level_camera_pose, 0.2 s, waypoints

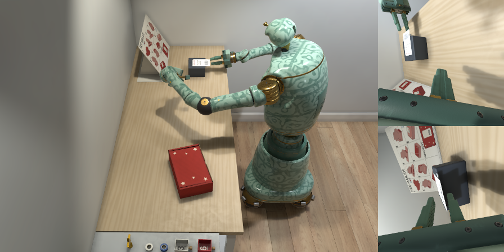R 134 1305 1901, -98 19 1, 19 98 0, 26. L -64 1254 1630, 31 71 64, -32 71 -63, 0. Base. Camera 1389, -1 71 71, 100 2 0
R534826725402519501519598500026 L484814658531571564468571437000 B500500500

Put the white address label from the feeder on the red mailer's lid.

R529827725401517501517599500022 L484814658531570564468571438000
